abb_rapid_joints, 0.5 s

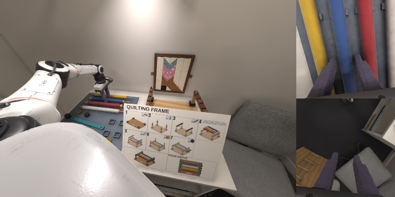R joints 132 78 -99 118 -66 114 -97, 320 -360 324, 0 0 -100, 61 79 0, 34. L joints 89 72 -121 42 115 -69 87, 388 702 26, 0 0 -100, -86 -52 0, 41. Torso joints 394. Base. Head 40 40. Camera 135 55 552, 58 49 -64, 64 -76 0
T_ROB_R: MoveAbsJ [132.3,77.8,-98.8,118.2,-65.5,113.6,-97.1], vmax, fine, tool0;
T_ROB_R: g_MoveTo 34.2;
T_ROB_L: MoveAbsJ [88.9,71.6,-121.0,42.3,114.5,-68.9,87.3], vmax, fine, tool0;
T_ROB_L: g_MoveTo 41.3;
Set_torso [393.8];
Set_base [0.0,0.0,0.0];
Set_head [40.1,40.1];

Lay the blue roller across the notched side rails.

T_ROB_R: MoveAbsJ [132.3,78.0,-98.7,118.3,-65.5,113.7,-97.1], vmax, fine, tool0;
T_ROB_L: MoveAbsJ [93.8,73.7,-120.5,45.5,110.2,-72.1,89.4], vmax, fine, tool0;
T_ROB_L: g_MoveTo 1.4;
